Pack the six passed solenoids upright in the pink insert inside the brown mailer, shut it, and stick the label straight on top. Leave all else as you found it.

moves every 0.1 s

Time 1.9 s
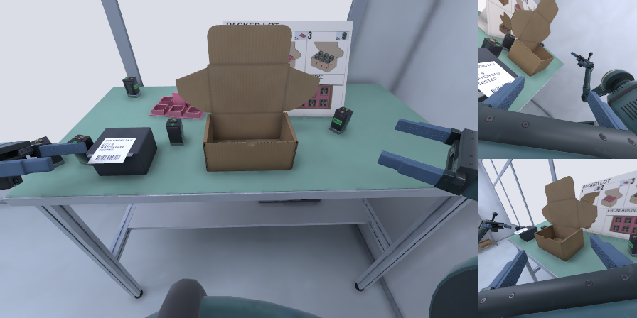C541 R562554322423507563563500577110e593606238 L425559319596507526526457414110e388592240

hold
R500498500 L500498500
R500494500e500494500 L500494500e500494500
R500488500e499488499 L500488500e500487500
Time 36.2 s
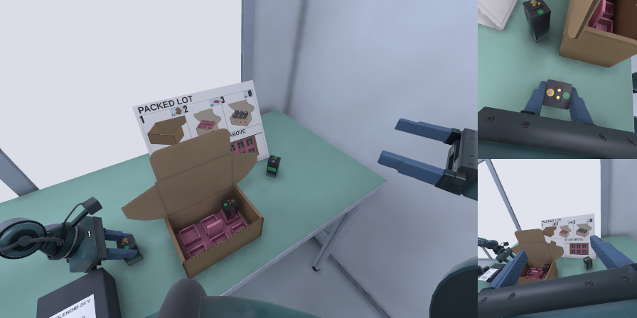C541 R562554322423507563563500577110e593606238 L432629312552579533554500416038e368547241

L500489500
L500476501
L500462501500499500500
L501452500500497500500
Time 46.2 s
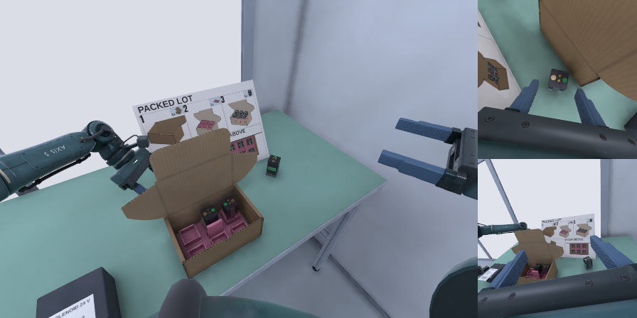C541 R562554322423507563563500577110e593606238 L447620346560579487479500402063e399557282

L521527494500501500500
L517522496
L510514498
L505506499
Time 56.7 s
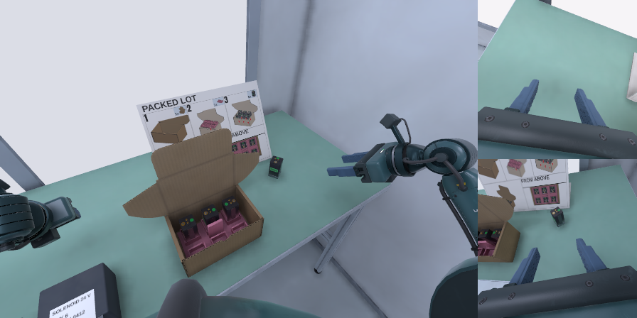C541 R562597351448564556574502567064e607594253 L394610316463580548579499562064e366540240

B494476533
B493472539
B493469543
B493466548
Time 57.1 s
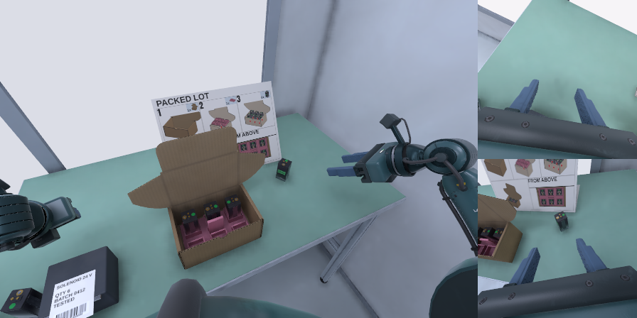C541 R562597351448564556574502567064e607594252 L394610316463580548579499561064e365540241

B493465550
B492464552
B492463553
B492463553
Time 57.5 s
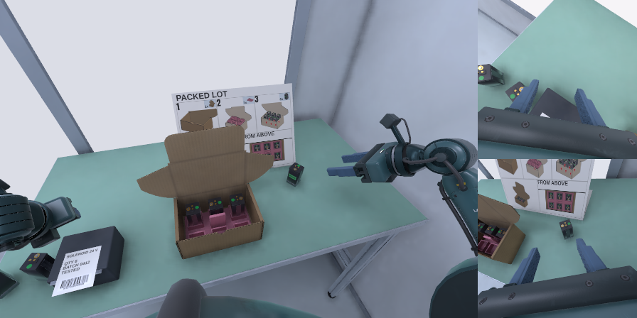C541 R562597351448564556574502567064e607594252 L394610316463580548579499561064e365540241

B492464550
B492466548
B493470543
B494474538
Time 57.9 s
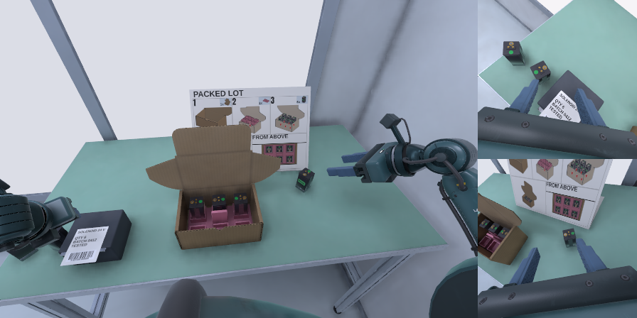C541 R561597351448564556574502567064e607594253 L394610316463580548579499561064e365540240

B495478532
B496482526
B497487518
B498493510
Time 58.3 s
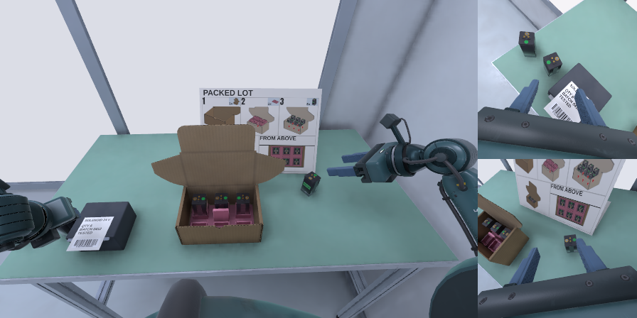C541 R562597351448564556574502567064e608594254 L394610316463580548579499561064e366540239

hold
hold
hold
hold
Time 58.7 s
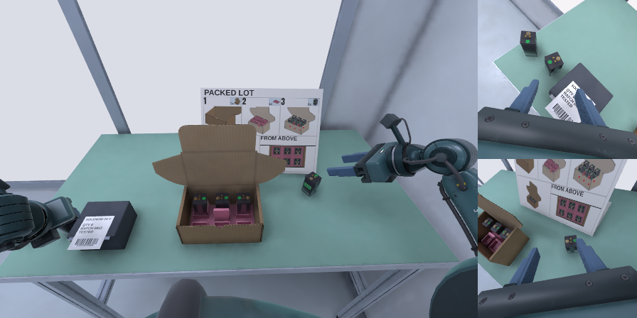C541 R562597351448564556574502567064e608594254 L394610316463580548579499562064e367540238

R501506504498501498500 L490501502499498500500
R500513508495502496500 L477504503499495499500
R500521514492503493500 L463506505498492498500
R501526517490505491500 L454507507497489498500
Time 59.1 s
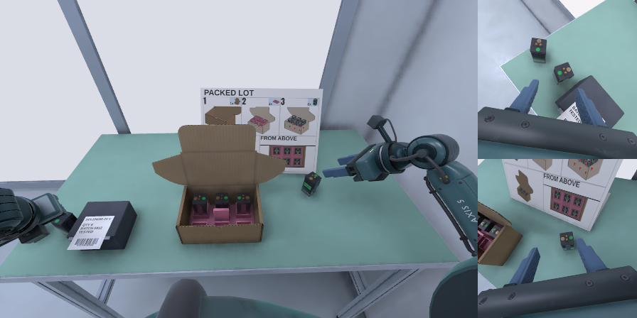C541 R562604355455573552577502564064e609593259 L382612318461582542573499568064e366540236

R502527518490505490500 L451507508497489498500
R502526516490505491500e493498526 L454507507497489497500e500498500
R502520513492504493500 L462506505498491498500e501497503
R500513508495503495500 L475503504499494499500
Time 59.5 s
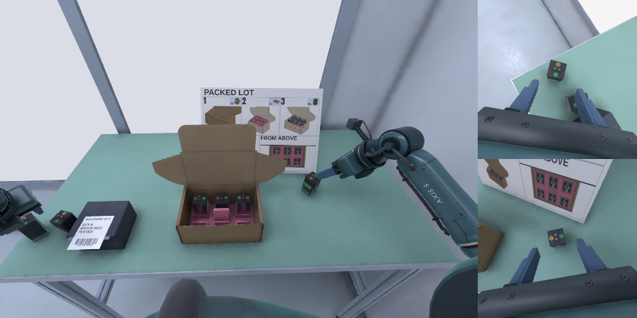C542 R562613361467583545580500559064e607591269 L366614320458584534563500578064e366539236

R500507504497501497500 L488501502
L497500500
hold
hold
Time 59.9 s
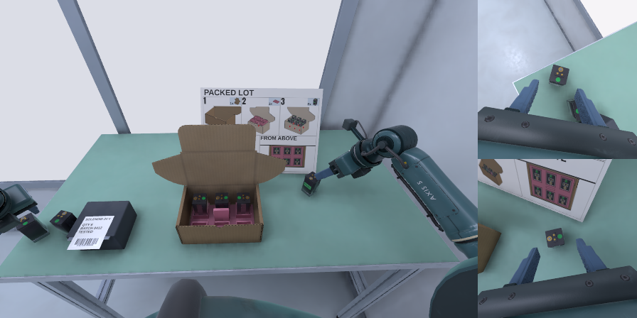C541 R562614362469585543581500559064e606591271 L363614321458585533561500579064e366539236

L495509505500502500500
L490518511500504500500
L487526514500505500500
L485528514500504500500
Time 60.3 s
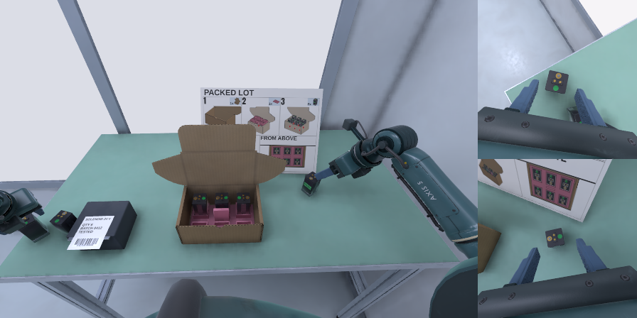C542 R562614362469585543581500559064e606591271 L358623325460585535565500576064e367542240

L487525512
L491519509
L496510505
hold
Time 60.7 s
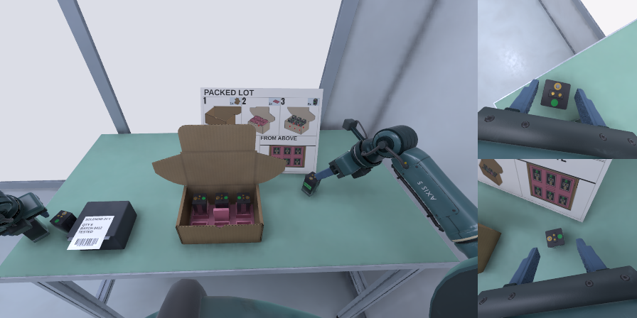C542 R562614362469585543581500559064e606591271 L355630328460585535566500575064e369545245

L500500500
L500500500500500500460
L500500500500500500460
L500500500500500500460
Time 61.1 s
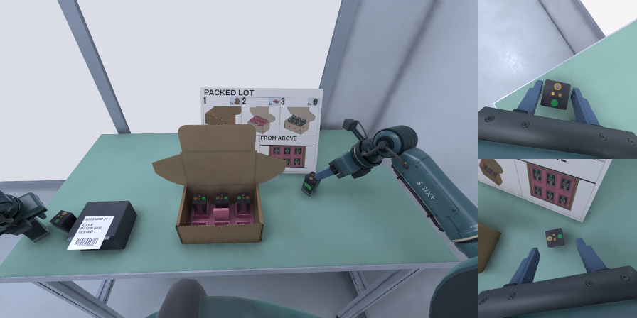C542 R562614362469585543581500559064e606591271 L355630329460585535566500575046e369545245

L500500500500500500460
L500500500500500500460
L500500500500500500490
L500498500500500500490
L500489500500500500490
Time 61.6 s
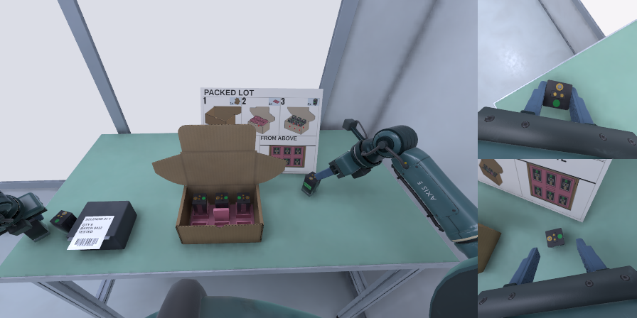C542 R562614362469585543581500559064e606591271 L355630328460585535566500575038e369545245

L500476501
L502461501e495483488
R501500500 L506451501501501501500e496481487
L513447502501503501500
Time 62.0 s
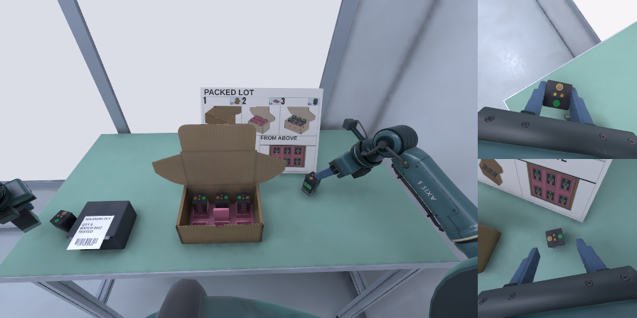C542 R562614362469585543581500559064e606591271 L356615329460584536567500575037e367539241

L520449503501504501500
L529454504502506502500
L539461505502508502500
L548473504502509502500
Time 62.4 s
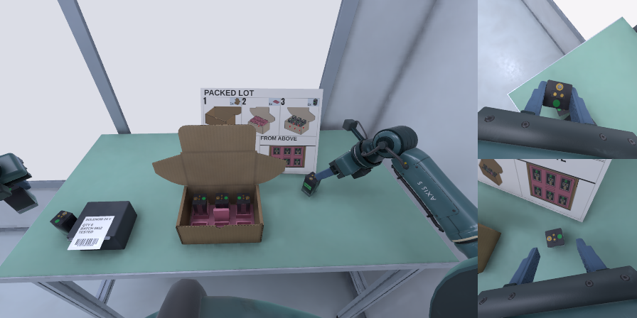C542 R562615362469585543581500559064e606591271 L366597330461583540572500570037e367535237

L553484504501510501500e504491512
L555493503500511501500e505492516
L557498502500512500500e507495520
L558502501500512500500e508495522
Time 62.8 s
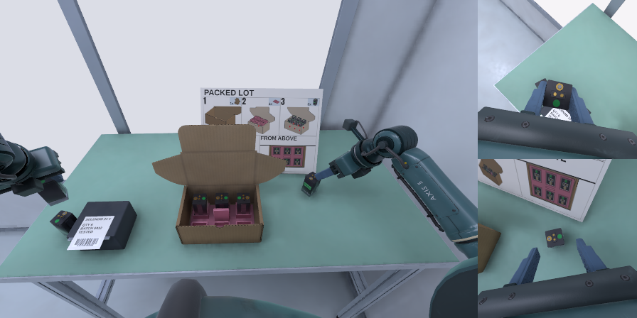C542 R562615362469585543581500559064e606591271 L391591331467582548583501556037e369532244

L558504500500512500500
L558505500499511500500
L557506500499511499500
L556507500499512499500e516499530
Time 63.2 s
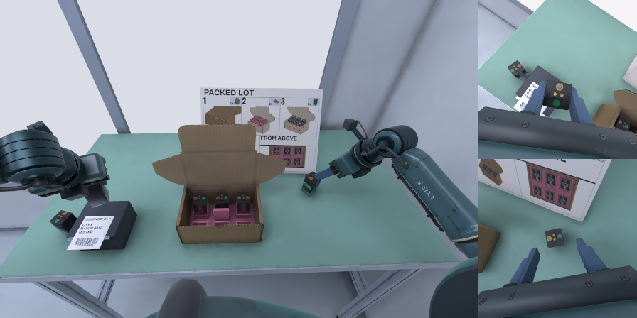C542 R562614362469585543581500559064e606591271 L413593331474582551590501543037e374531256

L555508500499512499500e519499531
L556509499499512499500e522501532
L557509499499512499500e528503534
L557509500499512500500e530504534
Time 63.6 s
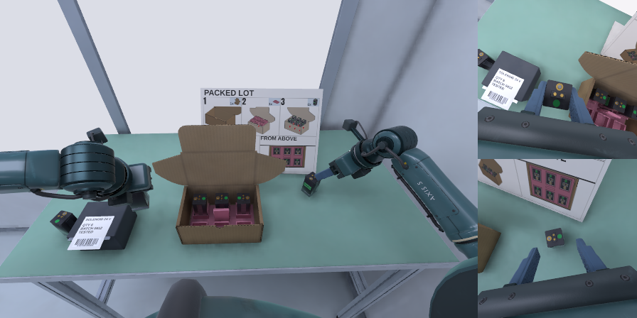C542 R562615362469585543581500559064e606591271 L441598331486583554597501524037e384532270

L556510500499511500500e533506533
L554509499499511499500e531506528
L550509498499510499500e530506524
L539506499499508499500e525504518
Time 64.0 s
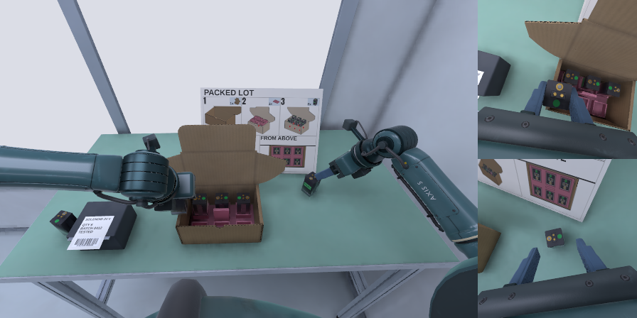C542 R562614362469585543581500559064e606591271 L464602331495584554600501508037e397534283

L527504499499506499500
L514501499
hold
hold
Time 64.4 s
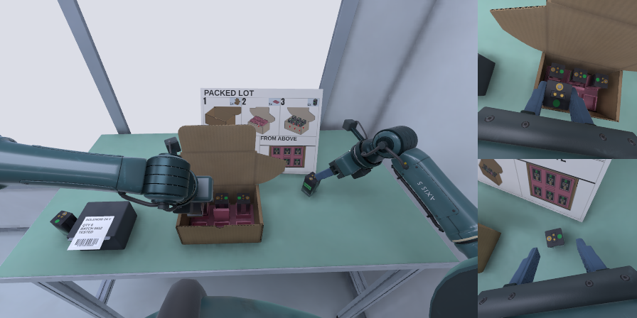C542 R562615362469585543581500559064e606591271 L471604331498585553600500503037e402536286

hold
R495510503 L500509499
R491520506 L500520498
R488528510 L500529498500501500500
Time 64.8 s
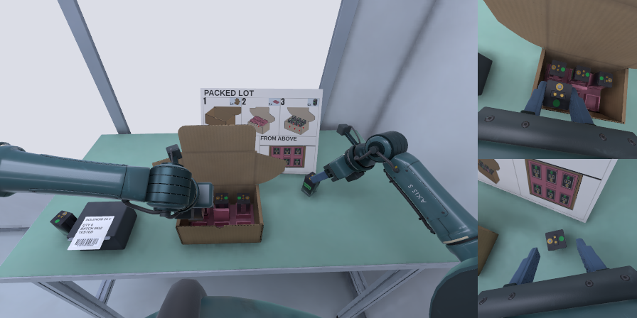C541 R560619363469585543581500559064e604592272 L471608330498585553600500503037e402538287

R488531513 L500533499
R489527512 L500532499e505518502
R493520509500500500460 L500526499e506514502
R497511505500500500460 L500520499
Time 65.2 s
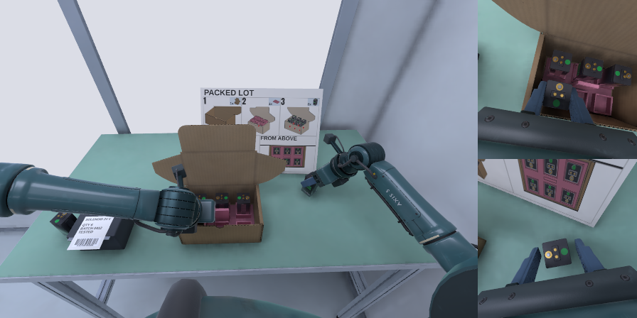C542 R556630368469585542581500559060e598596274 L471621330499585553600500502037e404546287

R499503502500500500460 L500515499
R500499500501501500460 L500512500
R500500500500500500460 L500514500
R500501501500500500490 L500515500
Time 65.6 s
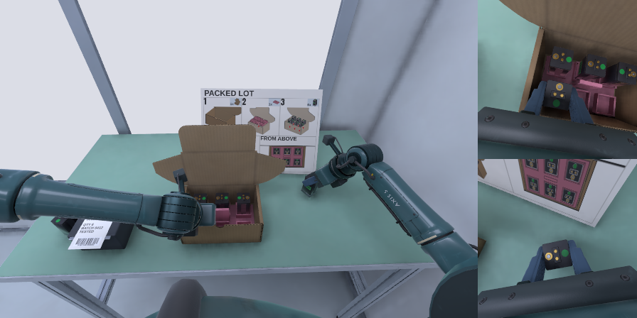C541 R555631369469585543581500559037e598596275 L472624331499584554600499502038e404549288

R500501502500500500490
R500501501500500500490
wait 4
R501501502
R501502503
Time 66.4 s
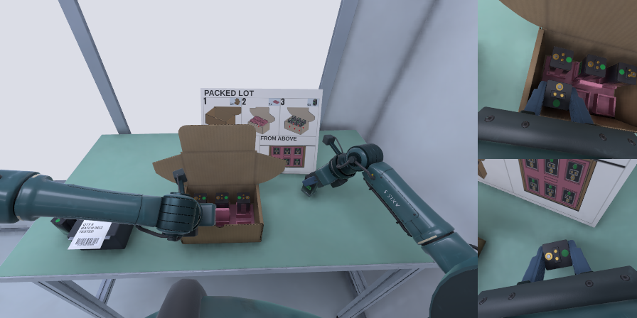C541 R555631369469585543581500559037e598596275 L472624331500584555600499502038e404549288

hold
hold
hold
L500505499
L500495499
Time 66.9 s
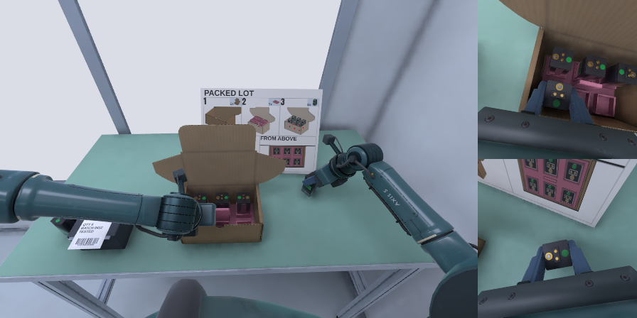C541 R556631369469585543581500559037e598596275 L472624331500584555600499502038e404549288

L500482499e499485501
L500470501e496477500
L500467500
L500469500
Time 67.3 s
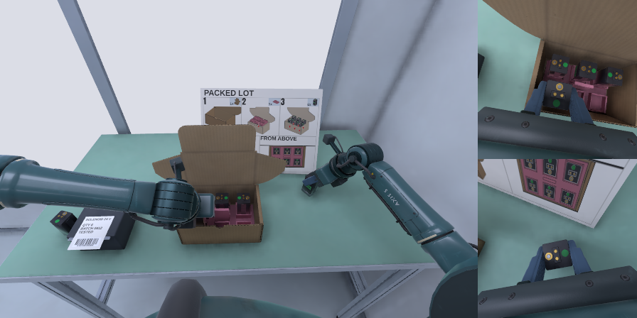C541 R556631369469585543581500559037e598596275 L471616330499585553600500502038e403542287

L500474501
L500480501
L500488500
hold
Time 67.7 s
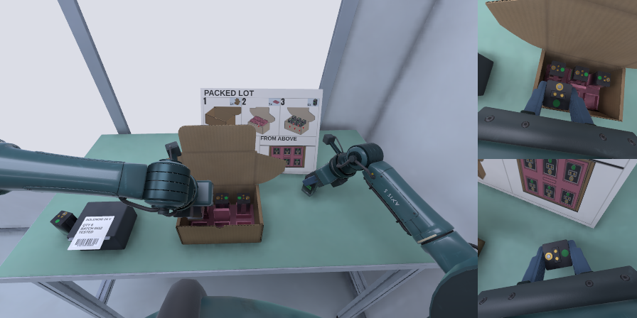C541 R556631369469585543581500559037e598596275 L471606330499585553600500502038e402537286

hold
hold
hold
L500509500
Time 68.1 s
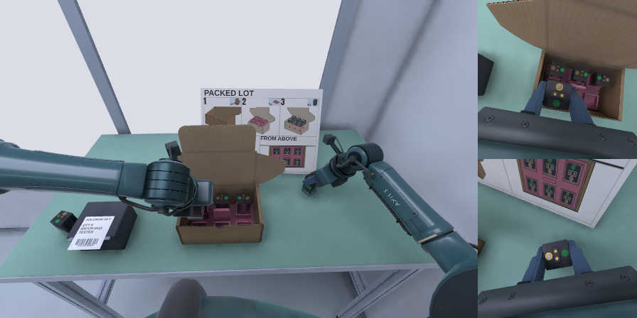C541 R556631369469585543581500559037e598596275 L471606330499585553600500502038e402537286

L500519500
L500528500e503515502
L500532500e504517502
L500530500e505516502
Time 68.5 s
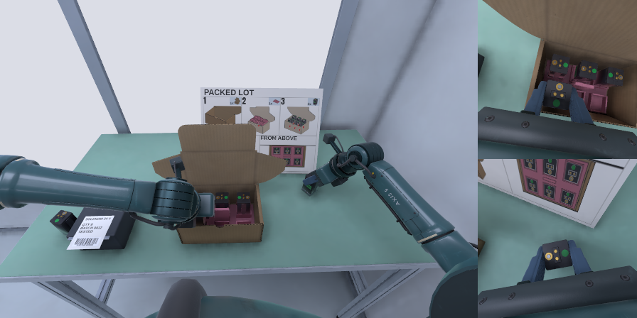C541 R556630369469585543581500559037e598596275 L471616330499585553600500502038e403543287

L500525500
L500519500
L500515499
L500513500
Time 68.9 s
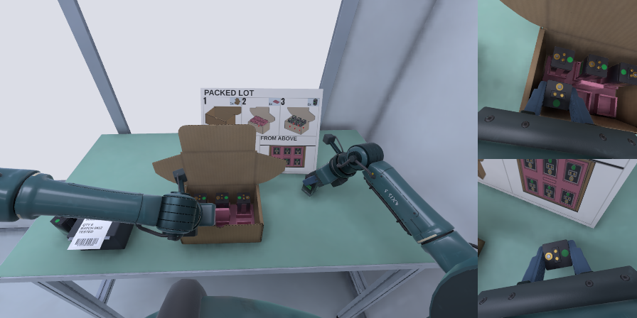C541 R556631369469585543581500559037e598596275 L471624331499584554600500502038e405548287

L501515499
L501516499
hold
hold
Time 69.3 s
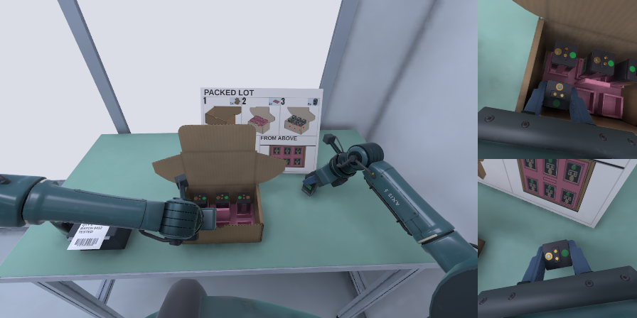C542 R556631369469585543581500559037e598596275 L471628330499585553600500503038e405551287

hold
R500490501 L500500501500501500510
R500477500 L500500501500500500505
R498460499e504493507 L499500500500500500500
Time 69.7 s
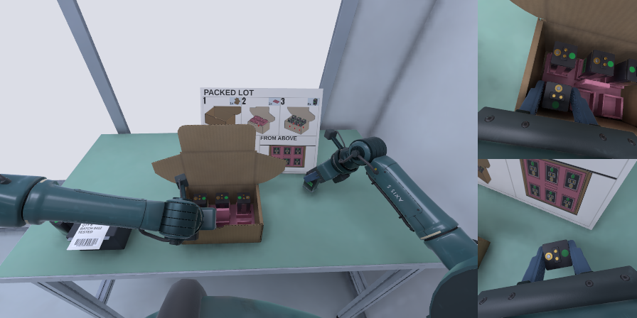C542 R556625368470585543581500559037e599595276 L471628330499585553600500502043e405551287

R495451494500501501500e503492509
R489449486500503501500 L500500499
R483454478500504500500 L501498500
R477464469500505500500 L501490500
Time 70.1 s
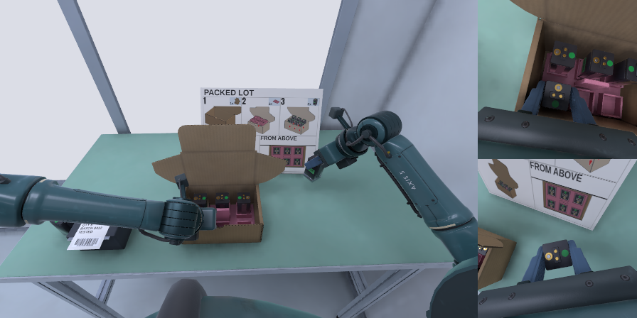C542 R550604361471585544584500555037e600592278 L472628330499585553600500502043e405551287

R473473462500507500500 L500479500
R468483461500509500500e489510499 L499466500e496477500
R462489463499511500500e486508506 L498457500500498500521e495471499
R457495468499513500500e488499516 L489463500500493500500e492476496
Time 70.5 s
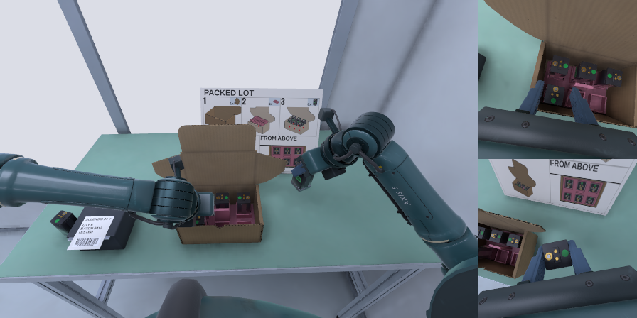C541 R536598345478585548591500541037e597594279 L471613330498584554600500504051e403542287

R454500472499514500500e485494525 L477474499499487500500
R452505477499515500500e476496531 L468488499499483500500
R450508481499516501500e466497534 L464498500500481500500
R451510485500517501500e459496534 L460504500500481501500
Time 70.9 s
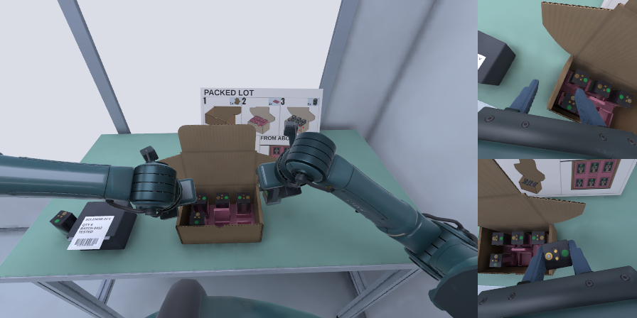C541 R518600337488585551597500523037e587592291 L459608330487585551597499526064e397538283

R454510488500516500500e458493531 L457504499500481501500
R464509491499513500500e465492523 L455504499500481500500
R476507494499508500500e476494515 L455504499500481500500
R488504497500504501500e489497507 L455504499500481500500
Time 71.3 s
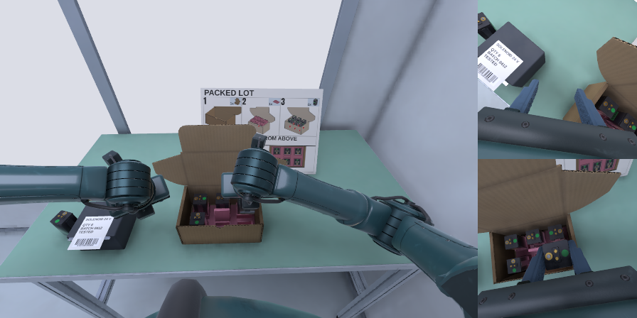C541 R502604333499585553600499503037e572589301 L438610330472585544584500555064e390539277

L455504499500481501500
L454504499500482501500
L454504499500482500500
L454503499500481500500
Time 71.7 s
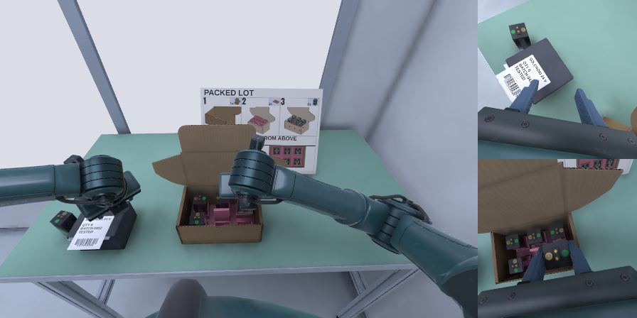C542 R502604333498585553600500502037e572589302 L420612329462585536568500573064e383540270

L454504499500481501500e490499488
L455504499500481501500
L454503499500481500500
L455504498500482500500
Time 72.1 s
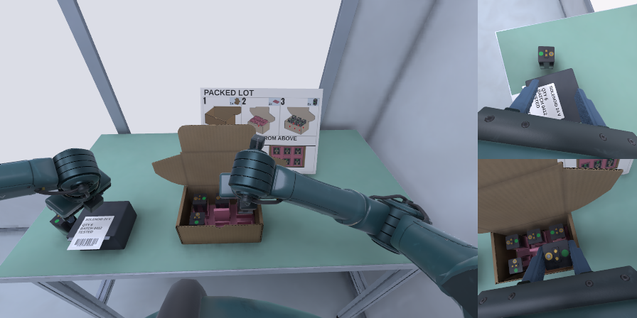C542 R502604333498585553600500503037e572589302 L398613329452585522542500591064e378541264

L460504498500484500500
L469503499500487501500
L479501499500491501500
L489500499
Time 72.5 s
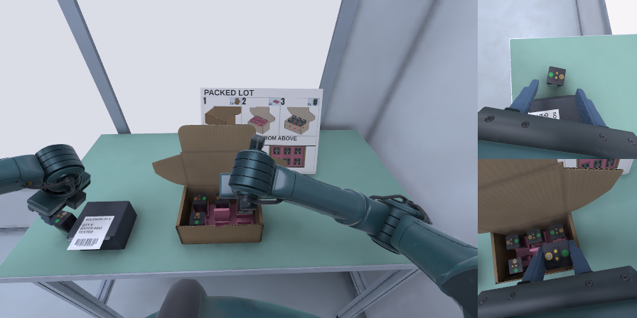C542 R502604333498585553600500503037e572589302 L386614328449585513526500597064e376542261

L496500500
hold
L501500500500500500500
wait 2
R500499499
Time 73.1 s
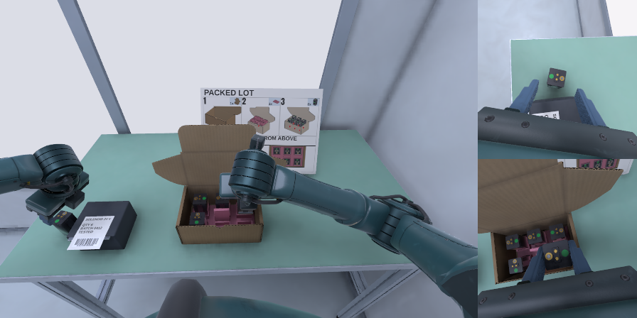C542 R502604333498585553600500503037e572589302 L386614328449585513525500597064e376542261

R499498499
hold
hold
hold
R500509497e505498500 L495509501
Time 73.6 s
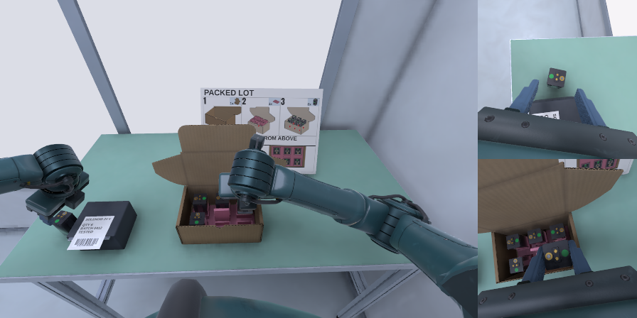C542 R502603332498585553600500503037e571589302 L386614328449585513525500597064e376542261

R500520496500499500500e511495500 L490519502500499500500
R500529497e515493501 L485527503
R500533497e513492502 L483529505
R500533498e510493502 L485526504
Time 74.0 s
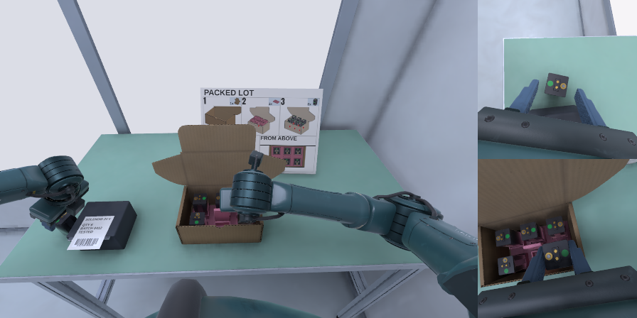C542 R502615331498585553600500504037e576587302 L380625330448585512525501597064e377546262

R500528499e507493502 L489519503500500500460
R500521499e504493504 L494510501501500500460
R500516499e503493505 L498504500501500500460
R500513500e502496502 L500500500500500500460
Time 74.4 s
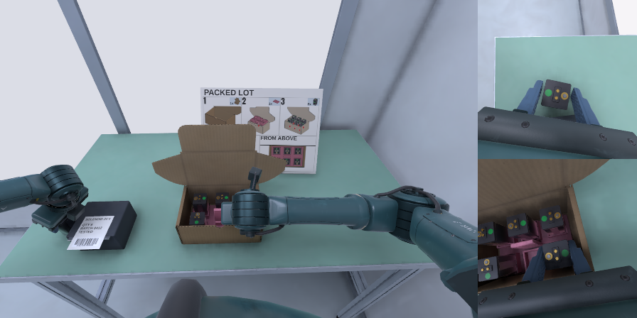C542 R502624331498585553600500504037e578584304 L377630330448585513524500597050e378549263

R500512500 L500499500500500500460
R500508499 L500500500500500500462
hold
hold
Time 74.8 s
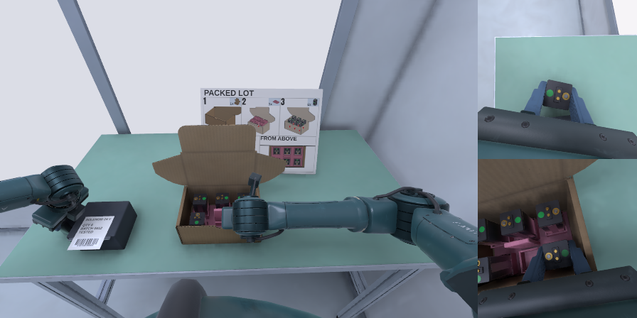C541 R502629331498585553600500504037e579584303 L377630330448585513524500597038e378549263

R500500500500500500510 L500489500
R500500500500500500505 L500477500
L502462501500501500500e494481494
L504454500e494477493
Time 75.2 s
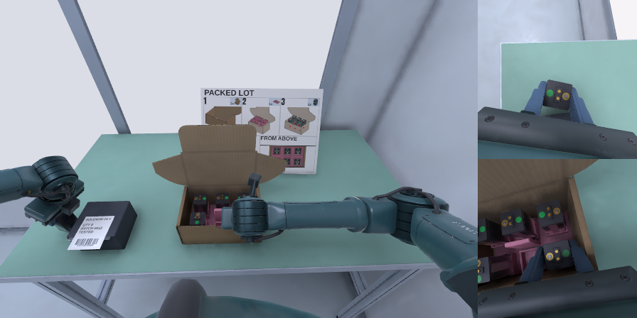C541 R502629331498585553600500504042e579584303 L377621330449585513525500597037e376544261

R500500500 L510449500500503500500e494477492
R499498500e500497500 L516450500500506500500e496479493
R499490499e499492508 L526456499500510501500e498482496
R500479500e499485514 L536464499500513501500e501485500
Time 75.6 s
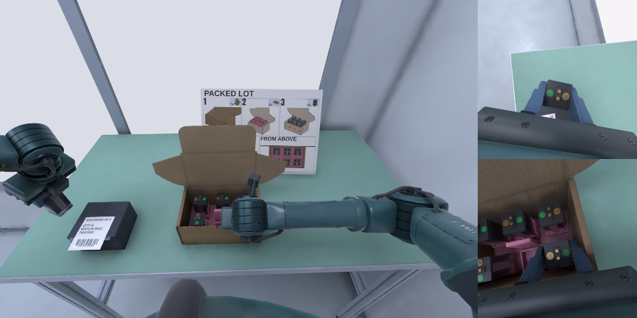C541 R502627331498585553600500504042e578583304 L384601330450585518534500594037e375536258

R500466501e500474518 L545476500500516500500e505489504
R502458502499498500527e502469517 L551487500500517500500e507493511
R514459507500494500500e520469507 L553495501500518500500e511496515
R528467514501489501500e541471494 L553499502500518500500e512498518
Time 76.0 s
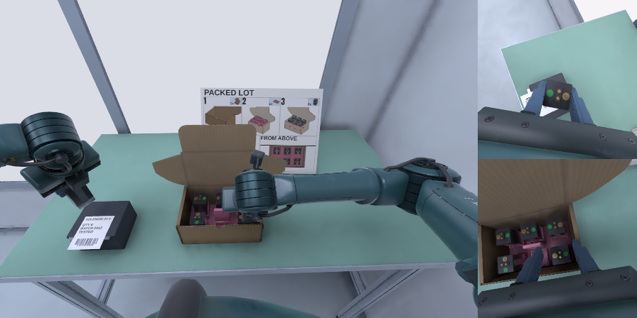C541 R503613332497585553600500506051e582571310 L402594330454584528553500585037e377532262

R539479519502485501500 L555501501500518500500e514500520
R544488522502483501500 L556503501500518500500e517500522
R546493522502482501500 L555504502500519499500e519499522
R546494522502481502500 L554504502500519499500e522501523
